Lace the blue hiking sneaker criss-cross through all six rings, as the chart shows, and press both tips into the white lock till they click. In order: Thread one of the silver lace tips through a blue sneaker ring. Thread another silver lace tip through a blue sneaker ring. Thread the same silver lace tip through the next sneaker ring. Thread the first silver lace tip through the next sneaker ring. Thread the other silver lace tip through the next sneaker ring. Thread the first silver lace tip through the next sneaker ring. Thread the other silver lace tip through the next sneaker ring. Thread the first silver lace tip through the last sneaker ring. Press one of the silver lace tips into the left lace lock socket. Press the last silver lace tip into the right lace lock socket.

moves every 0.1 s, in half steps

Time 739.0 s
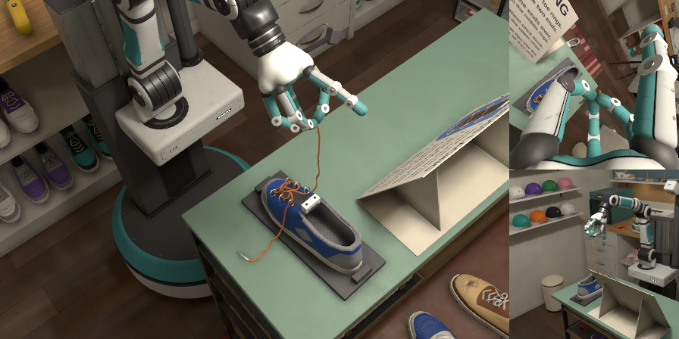C555 R515684402545573449425500434003t500492634i597469642m506507634r493508634l406470642e424677501

R529528440506500506500
R529530440506500506500
R529532446504500506500
R526534455504500504500
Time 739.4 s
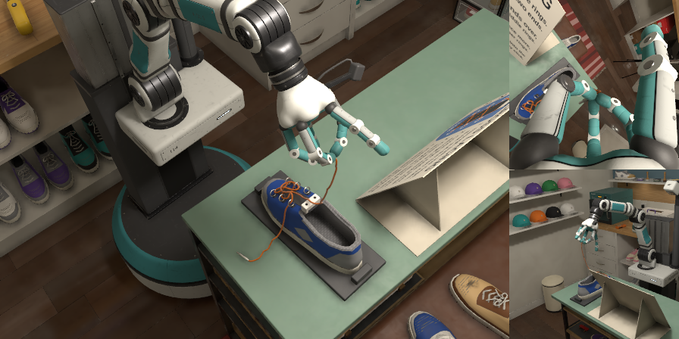C555 R523692387542578453425500434003t500492634i597469642m506507634r493508634l406470642e435681488

R522536463504500504500
R522538465504502504500
R522542465504502504500
R522542467504500504500
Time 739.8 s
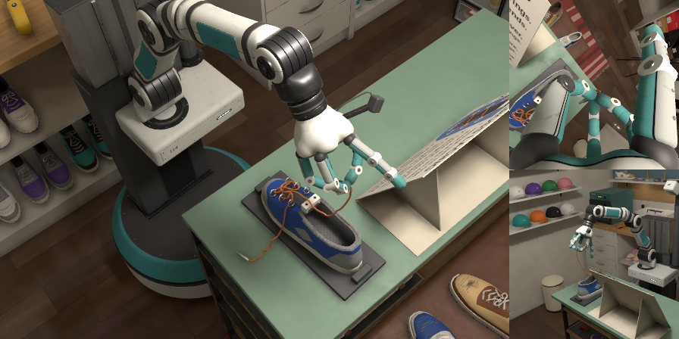C555 R528701379538581456425500434003t500492634i597469642m506507634r493508634l406470642e442687479

R515530475504500504500
R507518484
R502506494
hold
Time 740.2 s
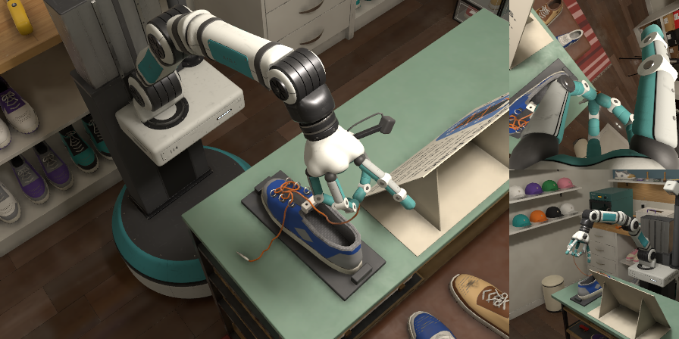C555 R531706375537583457425500434003t500492634i597469642m506507634r493508634l406470642e446691474

hold
hold
hold
hold
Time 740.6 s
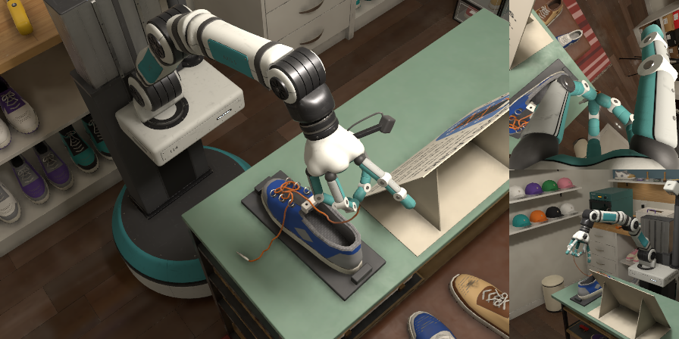C555 R531706375537583457425500434003t500492634i597469642m506507634r493508634l406470642e446691474

hold
hold
hold
hold
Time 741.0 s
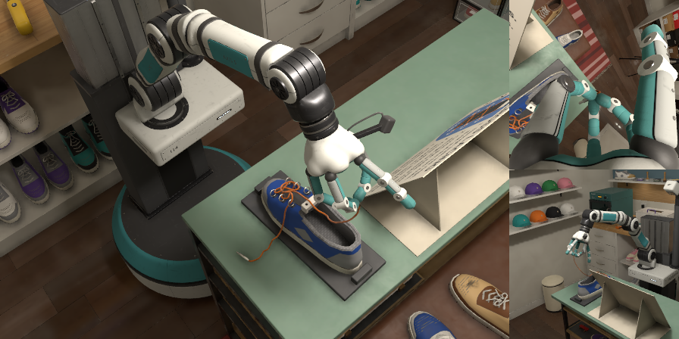C555 R531706375537583457425500434003t500492634i597469642m506507634r493508634l406470642e446691474

hold
R496500500
R492504504502500502500
R489510511504500504500
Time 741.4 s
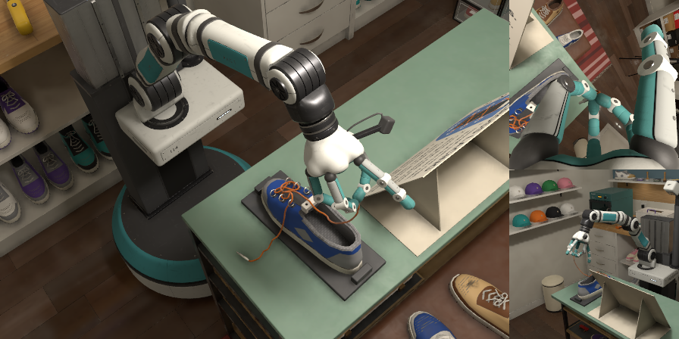C555 R531707375536583458425500434003t500492634i597469642m506507634r493508634l406470642e446690474

R481518517506500506500
R477526525508500506500
R477532527510500507500
R479532525511500509500
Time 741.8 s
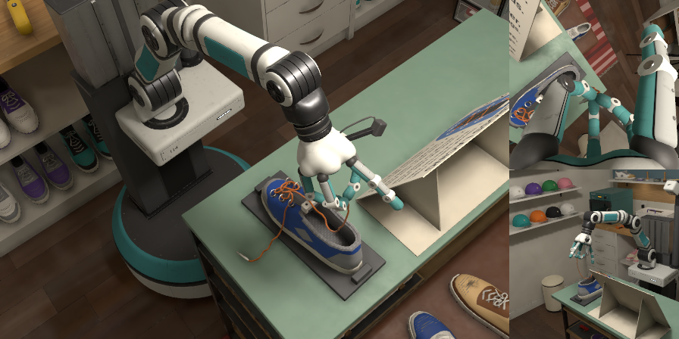C555 R527712380532587463425500434003t500492634i597469642m506507634r493508634l406470642e443688478

R485536523508500508500
R491534522508500506500
R495532522508500508500
R499534522508500508500
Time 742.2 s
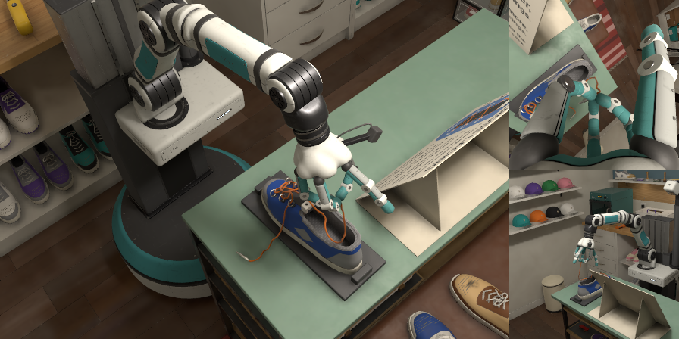C555 R525721385527591468425500434003t500492634i597469642m506507634r493508634l406470642e442686480

R501532522506500506500
R501528520504500504500
R503526520504500504500
R503522518504500504500
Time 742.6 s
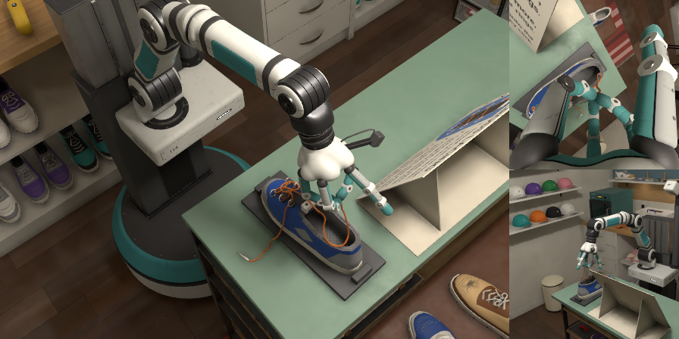C555 R526728390524593472425500434003t500492634i597469642m506507634r493508634l406470642e442686481

R503516514504498502500
R501510510
hold
hold
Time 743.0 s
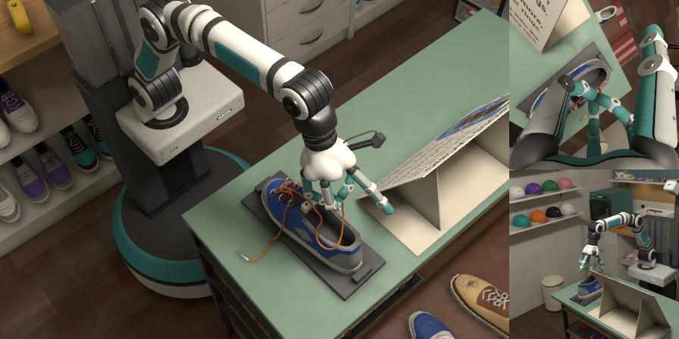C555 R527731392523594474425500434003t500492634i597469642m506507634r493508634l406470642e443686482

hold
hold
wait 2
R498500504
R499504510500500502500
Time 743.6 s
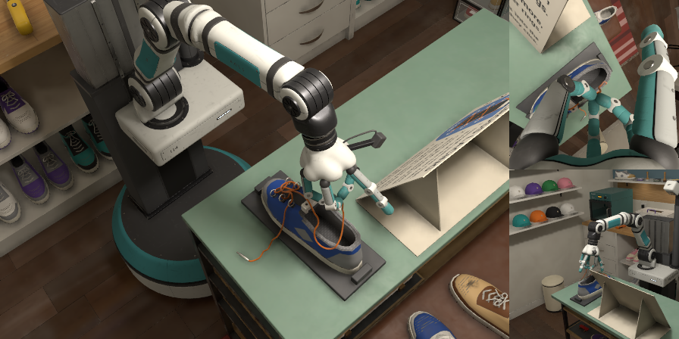C555 R527731393523594474425500434003t500492634i597469642m506507634r493508634l406470642e442686482

R499508518502500502500
R499512524504500502500
R499514526
R497514526
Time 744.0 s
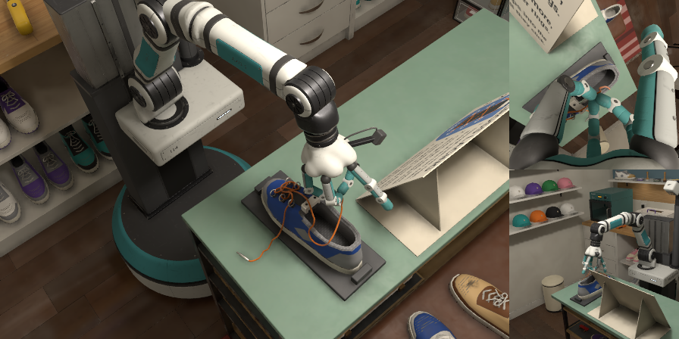C555 R527734397522595476425500434003t500492634i597469642m506507634r493508634l406470642e442685484

R489510523
R479508519498500498500
R473508517496500496500
R473508517494500494500
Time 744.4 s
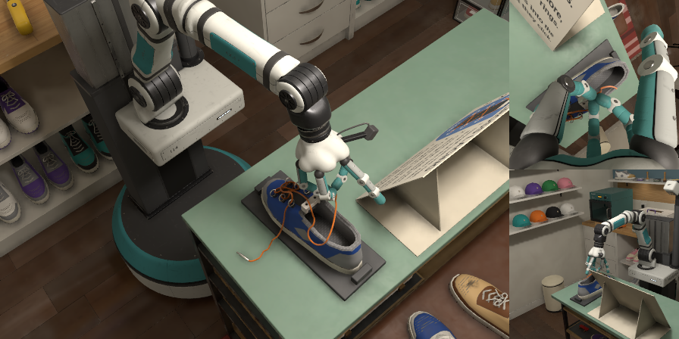C555 R524736402523594474425500434003t500492634i597469642m506507634r493508634l406470642e437681490

R481506513
R486502507498500498500
R492500502
hold
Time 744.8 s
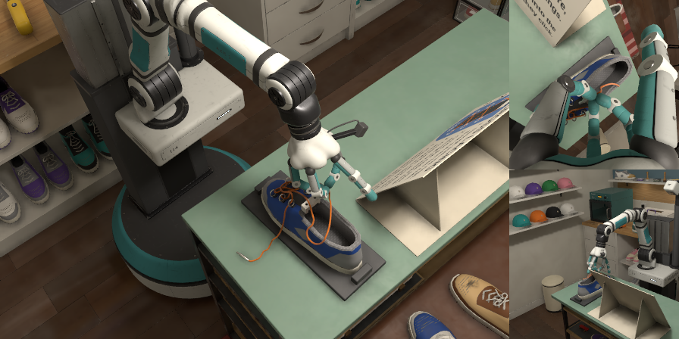C555 R521738404525593472425500434003t500492634i597469642m506507634r493508634l406470642e433680493

hold
hold
R504498502502506498500
R512500505504512498500
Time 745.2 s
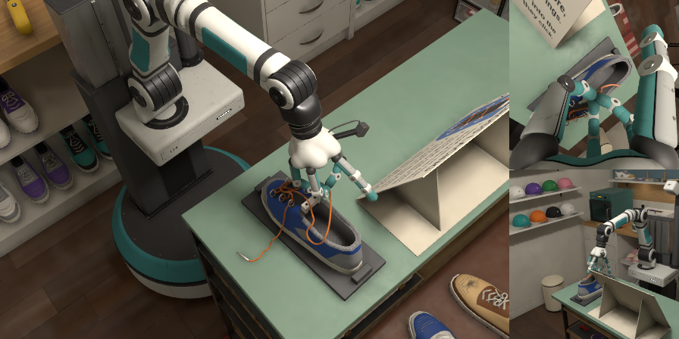C555 R522737404525593472423501436003t500492634i597469642m506507634r493508634l406470642e433680493

R522502509508518498500
R529502513510524497500
R535502514512528497500
R537502514512530497500
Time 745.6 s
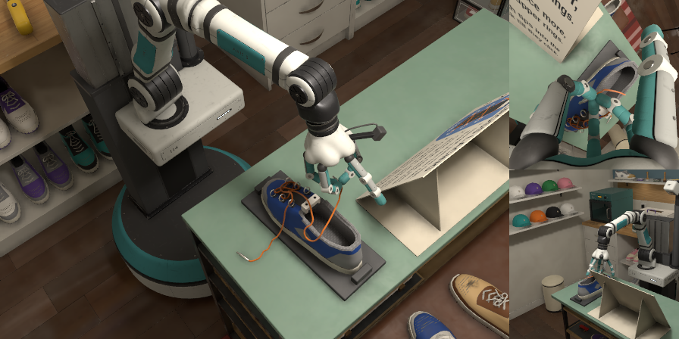C555 R529738407521595475413507452003t500492634i597469642m506507634r493508634l406470642e439682490

R537504514512528497500
R531502512512526497500
R522500509508520498500
R514500507504512498500
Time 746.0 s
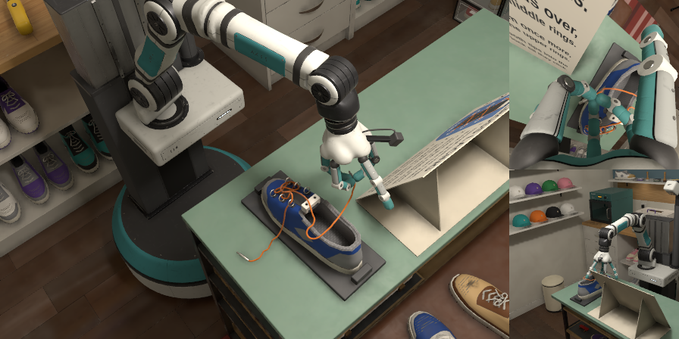C555 R536739409518596478406511469003t500492634i597469642m506507634r493508634l406470642e445685487

R506500504502506498500
hold
hold
hold
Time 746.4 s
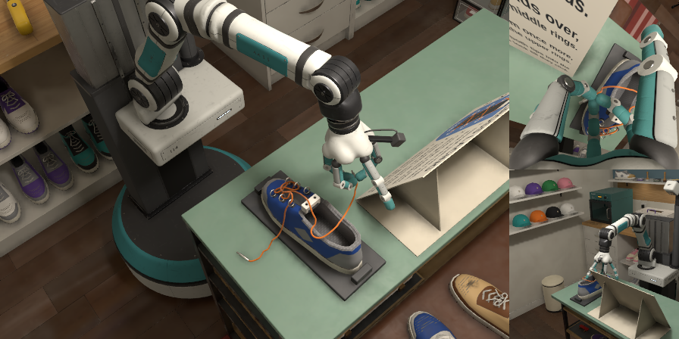C555 R537740410518596479405512470003t500492634i597469642m506507634r493508634l406470642e446685486

R490498507496492500500
R483500513492482500500
R471500522486468501500
R463502528480458501500
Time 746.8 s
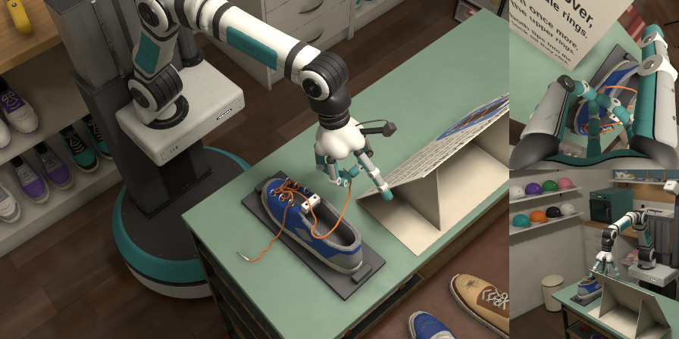C555 R533740413522594474412508453003t500492634i597469642m506507634r493508634l406470642e441682491

R455500524474458497500
R451500515470464496500
R452500502470474492500
R458502494473482487500
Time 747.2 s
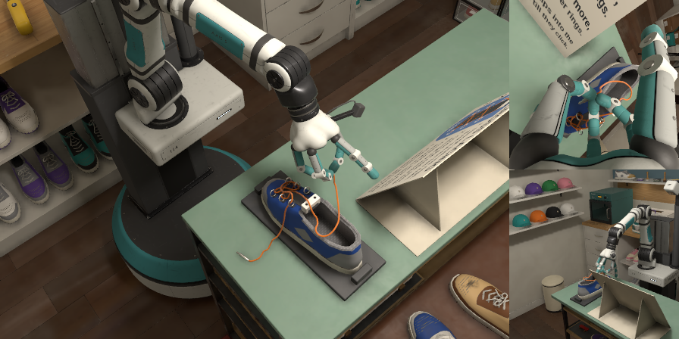C555 R524741415534585461427498432002t500492634i597469642m506507634r493508634l406470642e426677503

R461504488475492481500
R467504484477500477500
R473506479481506473500
R477510477485506473500
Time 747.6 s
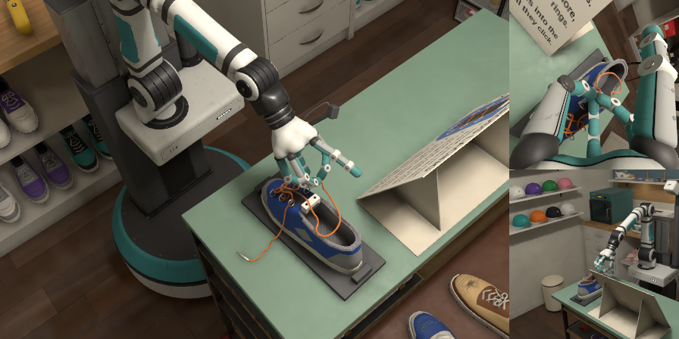C555 R518742411548570448426501433002t500492634i597469642m506507634r493508634l406470642e416676511

R481512481489504483500
R485512487495504490500
R489510491
R494506494
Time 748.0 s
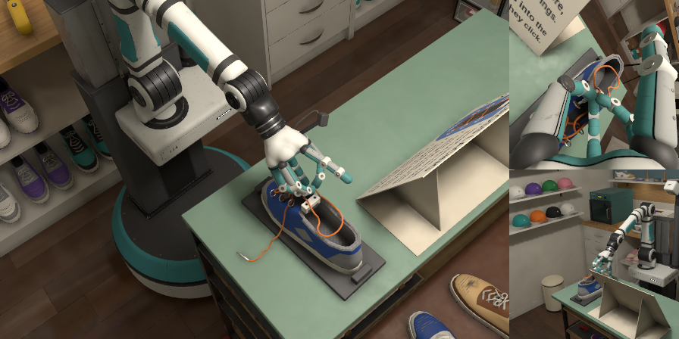C555 R515744408552565444425503434002t500492634i597469642m506507634r493508634l406470642e414676512

hold
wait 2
Rr504496497
Ri500500499l499500500
Ri501500499l498499499
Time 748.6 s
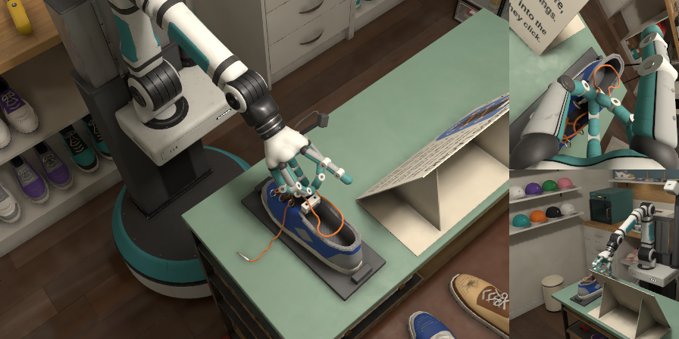C555 R515744408552565444425503434002t500492634i597469642m506507634r493508634l406469642e414676512

Rt500504496i500500499
hold
hold
R496500500500498500500
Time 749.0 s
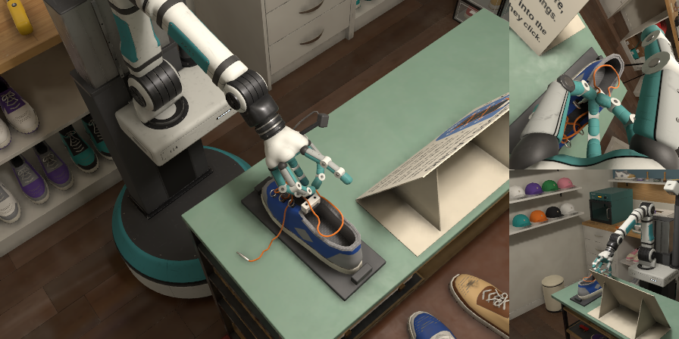C555 R515744408552565444425503434002t500492634i596469641m506507634r493508634l405469642e414676512

R494502502502496498500
R494506504504494500500
R494508504504492502500
R494510504504494506500
